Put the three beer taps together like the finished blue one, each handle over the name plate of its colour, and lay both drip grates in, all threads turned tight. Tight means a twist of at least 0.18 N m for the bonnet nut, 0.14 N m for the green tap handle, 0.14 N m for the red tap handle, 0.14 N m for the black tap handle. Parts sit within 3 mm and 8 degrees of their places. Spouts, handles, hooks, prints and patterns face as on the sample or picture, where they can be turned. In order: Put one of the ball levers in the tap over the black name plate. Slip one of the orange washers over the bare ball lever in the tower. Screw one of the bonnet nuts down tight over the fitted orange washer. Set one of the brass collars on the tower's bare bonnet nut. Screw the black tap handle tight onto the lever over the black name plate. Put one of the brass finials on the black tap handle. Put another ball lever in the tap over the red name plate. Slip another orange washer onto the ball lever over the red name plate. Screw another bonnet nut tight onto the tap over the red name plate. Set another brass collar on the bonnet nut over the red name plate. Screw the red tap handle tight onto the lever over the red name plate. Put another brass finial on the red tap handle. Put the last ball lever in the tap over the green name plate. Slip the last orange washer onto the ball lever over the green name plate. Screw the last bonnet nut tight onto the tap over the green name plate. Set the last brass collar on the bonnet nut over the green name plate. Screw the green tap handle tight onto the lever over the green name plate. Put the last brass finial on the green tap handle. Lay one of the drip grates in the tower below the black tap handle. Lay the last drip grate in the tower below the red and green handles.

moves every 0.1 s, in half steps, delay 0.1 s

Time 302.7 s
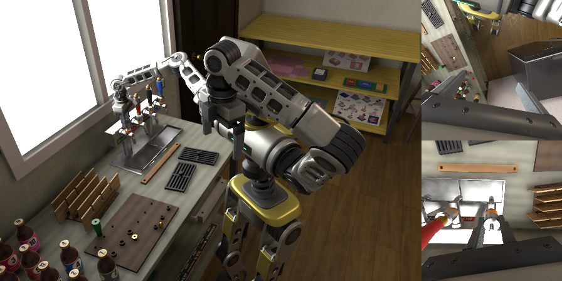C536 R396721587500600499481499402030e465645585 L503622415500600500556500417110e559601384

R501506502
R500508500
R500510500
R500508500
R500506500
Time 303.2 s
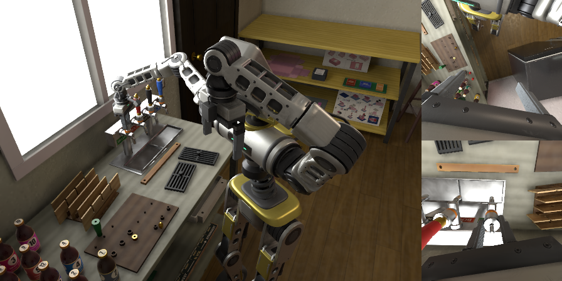C536 R396723587500600499481499402030e465645585 L503622415500600500556500417110e559601384

R500504500
hold
hold
R500504500500546500500
R500504500500592500500
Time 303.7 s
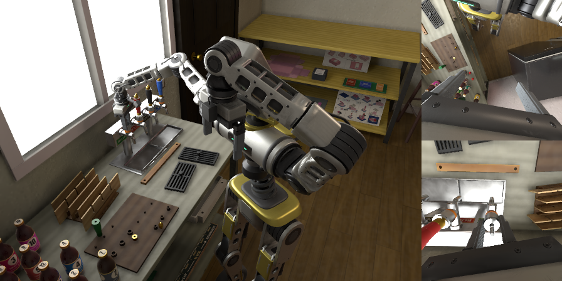C536 R396724587500600500477500403030e464646585 L503622415500600500556500417110e559601384

R500504500500610500500
R499504498500612500500
R499504498500610500500
R499504498498610501500
R500504500498612501500e498500501
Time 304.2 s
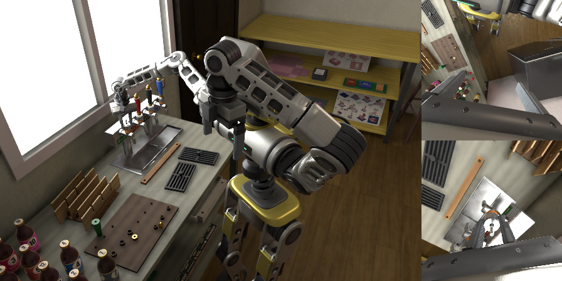C536 R396724587500600500405500468030e464644584 L503622415500600500556500417110e559601384

R499504498500612500500
R499504498498612501500
R499504498498612501500
R499504498500610500500
R499504498498610501500
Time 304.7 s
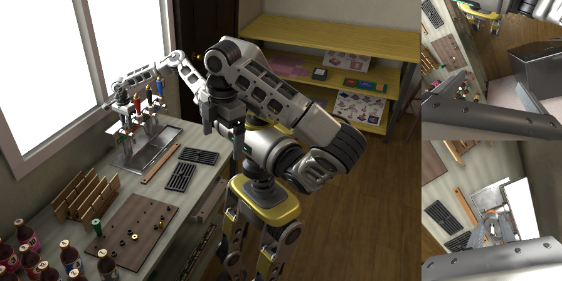C536 R396724587500600501424499566030e463643584 L503622415500600500556500417110e559601384

R500504500498612501500
R500504500500612500500
R499504498500610500500
R499504498498610501500
R500504500498612501500
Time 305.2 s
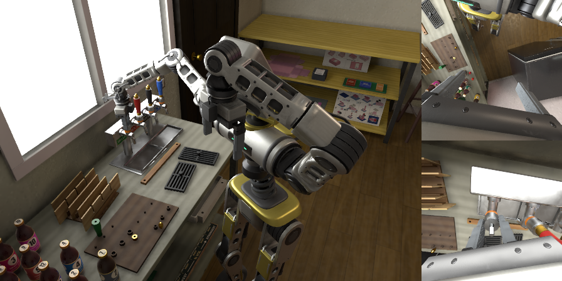C536 R396724587500600501517499599030e462640582 L503622415500600500556500417110e559601384

R500504500500612500500e497498497
R500504500500612500500
R500504500498612501500
R500504500498610501500
R500504500498610501500
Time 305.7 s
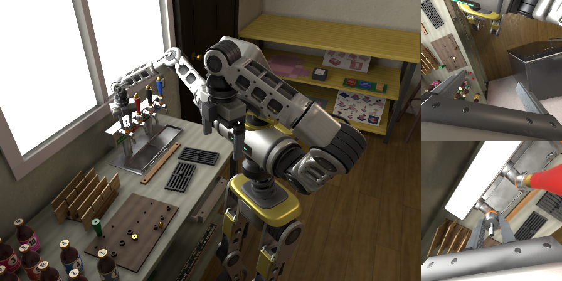C536 R396724587500600500594499535030e461638581 L503622415500600500556500417110e559601384

R500506500498612501500
R500506500498612501500
R500506500498612501500
R500506500500612500500
R500506500500610500500
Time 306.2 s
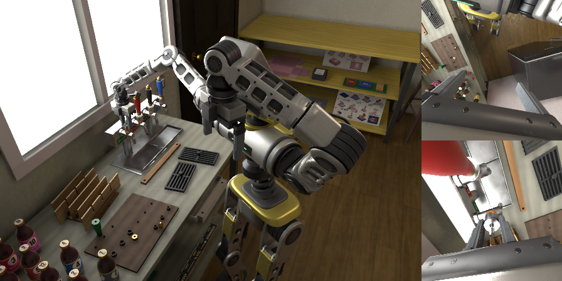C536 R396724587500600500578500437030e459635578 L503622415500600500556500417110e559601384

R500506500498604501500
R500506500500574500500
R500506500500538500512
R499506498500516500500
hold
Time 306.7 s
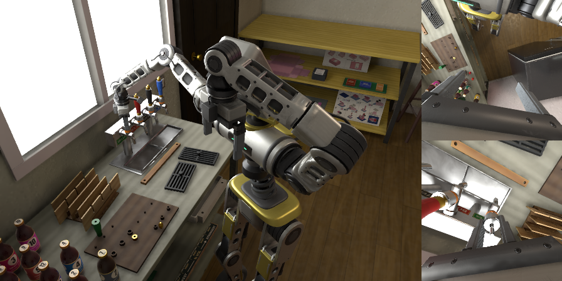C536 R396724587500600500522500403042e456631574 L503622415500600500556500417110e559601384

hold
hold
hold
hold
R501500502500454500500e510510513
R501498502500406500500
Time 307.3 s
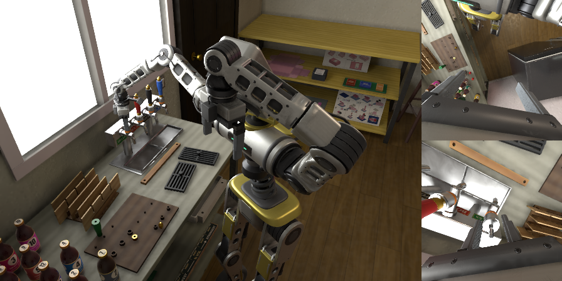C536 R396725587500600500521500402042e456632574 L503622415500600500556500417110e559601384

R500500500500390500500
R500500500500390500500
R500500500500390500500
R500500500500390500500
R500500500500390500500
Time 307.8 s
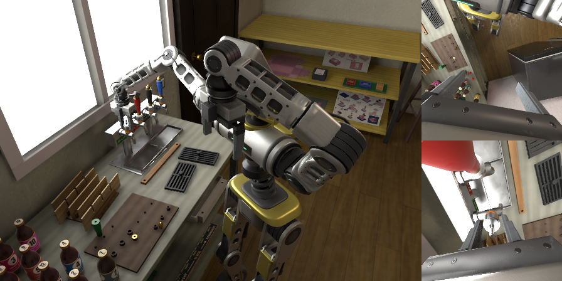C536 R396725587500600500593500462042e459636579 L503622415500600500556500417110e559601384

R500500500501390502500
R500500500501390502500
R500500500502390499500
R500498500502390499500
R500500500500388500500
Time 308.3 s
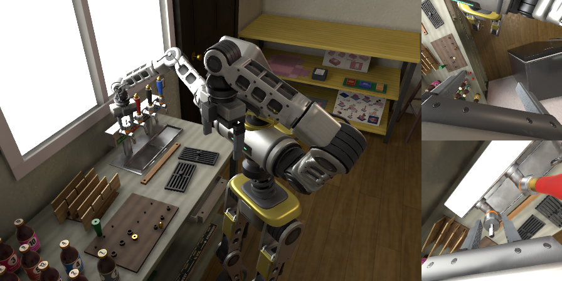C536 R396725587500600500580500561042e461639581 L503622415500600500556500417110e559601384

R500500500500388500500
R500500500500390500500
R500500500500390500500
R500500500500390500500
R500500500500390500500
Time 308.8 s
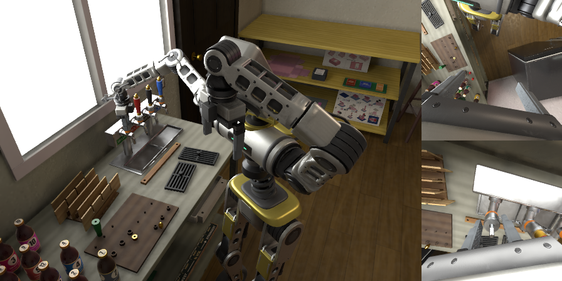C536 R396724587500600500488500599042e462641583 L503622415500600500556500417110e559601384

R500500500500390500500
R500500500501390502500
R500498500501388502500
R500498500502388499500
R500500500502390499500
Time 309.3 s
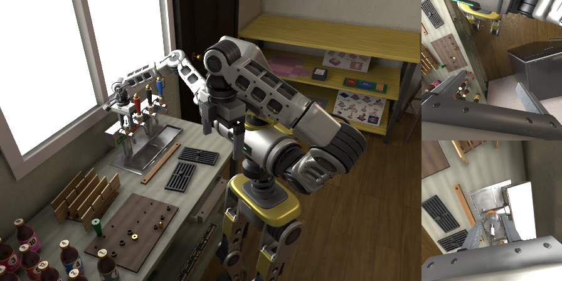C536 R396724587499600500408499539042e464642584 L503622415500600500556500417110e559601384

R500500500500390500500
R500500500500390500500
R500500500500390500500
R500500500500388500500
R500500500502388499500
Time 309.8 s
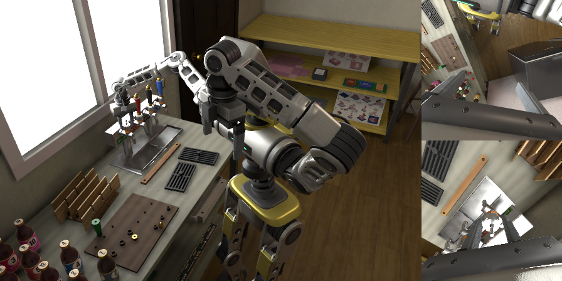C536 R396724587499600500420499441042e464644585 L503622415500600500556500417110e559601384

R500500500502398499500e504514505
R500500500500436500500
hold
hold
R500500500500500500460
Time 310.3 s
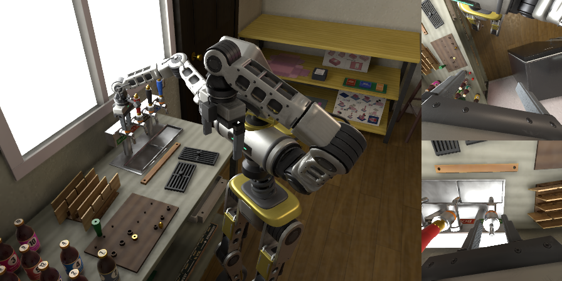C536 R396724587500600499478499403042e465646585 L503622415500600500556500417110e559601384

R500500500500500500460
R500500500500500500463
hold
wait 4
R500500500500546500500
R500500500500594500500
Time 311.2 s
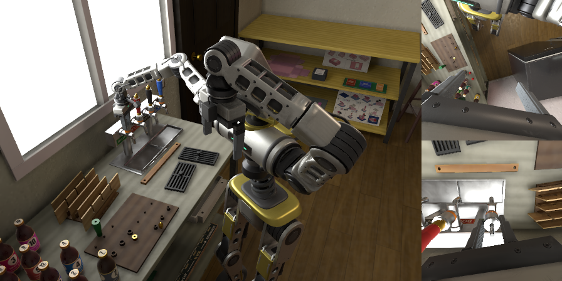C536 R396724587500600500478499403032e465646585 L503622415500600500556500417110e559601384

R500500500500610500500
R499500498500610500500
R499500498498610501500
R499500498498612501500
R499500498498612501500
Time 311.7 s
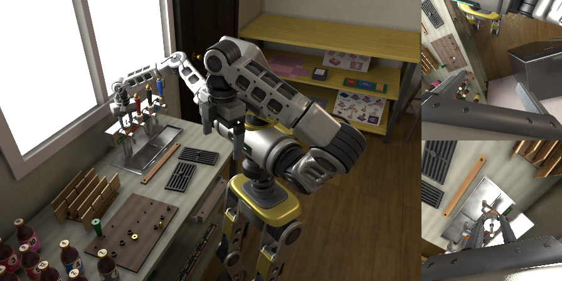C536 R396724587499600500407499463032e464644585 L503622415500600500556500417110e559601384

R499500498498612501500
R499500498498612501500
R499500498498610501500
R499500498498610501500
R499500498498612501500
